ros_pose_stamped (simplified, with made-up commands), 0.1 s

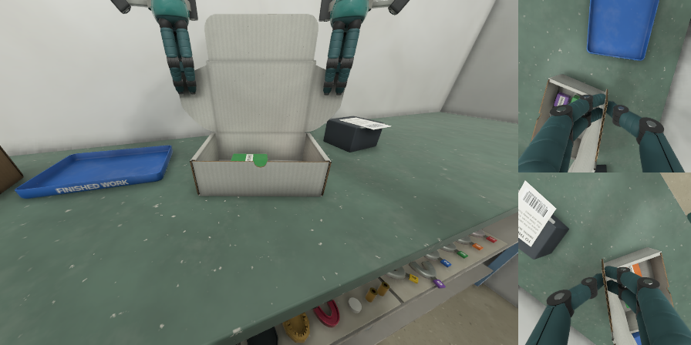R 585 -148 1040, 3 -1 -100, -94 33 -3, 0, tips 0 -7 145, 12 6 146, -12 8 147. L 585 149 1042, 4 1 -100, 93 36 3, 0, tips 0 8 144, 12 -5 146, -12 -8 146. Base. Head 0 30. Camera 198 0 1062, 87 0 -50, 0 -100 0
right_pose: {position: {x: 0.5847, y: -0.1482, z: 1.0402}, orientation: {x: -0.581, y: 0.814, z: -0.013, w: 0.010}}
right_gripper: {position: 0.0000}
right_thumb: {thumb_x: 0.0000, thumb_y: -0.0069, thumb_z: 0.1448}
right_index: {index_x: 0.0115, index_y: 0.0065, index_z: 0.1461}
right_middle: {middle_x: -0.0115, middle_y: 0.0080, middle_z: 0.1465}
left_pose: {position: {x: 0.5846, y: 0.1492, z: 1.0416}, orientation: {x: 0.567, y: 0.824, z: 0.013, w: 0.013}}
left_gripper: {position: 0.0000}
left_thumb: {thumb_x: 0.0000, thumb_y: 0.0078, thumb_z: 0.1444}
left_index: {index_x: 0.0115, index_y: -0.0055, index_z: 0.1456}
left_middle: {middle_x: -0.0115, middle_y: -0.0079, middle_z: 0.1465}
base: {forward: 0.0000, left: 0.0000, turn_left: 0.000}
head: {pan: 0.003, tilt: 0.523}

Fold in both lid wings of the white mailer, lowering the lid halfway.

right_pose: {position: {x: 0.5718, y: -0.1408, z: 1.0382}, orientation: {x: -0.450, y: 0.893, z: 0.026, w: -0.011}}
right_thumb: {thumb_x: 0.0000, thumb_y: 0.0116, thumb_z: 0.1343}
right_index: {index_x: 0.0115, index_y: -0.0085, index_z: 0.1385}
right_middle: {middle_x: -0.0115, middle_y: -0.0094, middle_z: 0.1383}
left_pose: {position: {x: 0.5719, y: 0.1416, z: 1.0396}, orientation: {x: 0.435, y: 0.900, z: -0.029, w: -0.007}}
left_gripper: {position: 0.0006}
left_thumb: {thumb_x: 0.0000, thumb_y: -0.0101, thumb_z: 0.1346}
left_index: {index_x: 0.0115, index_y: 0.0068, index_z: 0.1391}
left_middle: {middle_x: -0.0115, middle_y: 0.0091, middle_z: 0.1375}
